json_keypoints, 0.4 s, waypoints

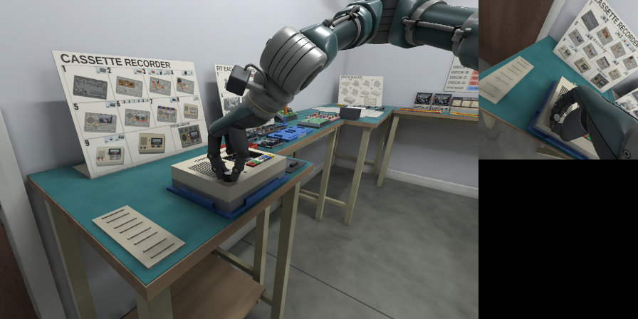R 467 -13 78, -1 0 -100, 100 8 0, 12, tips 15 32 124, 24 58 125, 6 59 125, -10 43 56, -22 41 51. Base. Camera 180 279 253, 62 -70 -34, -74 -67 3
{"arm": {"points": [467.6, -13.7, 198.5, 451.2, -14.6, 78.6, 482.8, -12.1, 78.4], "thumb": [15.3, 31.8, 123.8], "index": [24.0, 57.7, 125.3], "middle": [6.1, 59.1, 124.7], "ring": [-10.1, 43.0, 55.7], "little": [-21.8, 41.4, 50.8]}, "base": [0.0, 0.0, 0.000]}

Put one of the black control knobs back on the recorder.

{"arm": {"points": [467.5, -14.2, 199.7, 451.5, -15.0, 79.8, 482.2, -12.5, 79.6], "thumb": [14.9, 31.2, 123.8], "index": [24.1, 58.0, 125.4], "middle": [6.1, 59.4, 125.0], "ring": [-10.2, 43.3, 55.5], "little": [-21.4, 41.4, 50.8]}, "base": [0.0, -0.1, 0.000]}
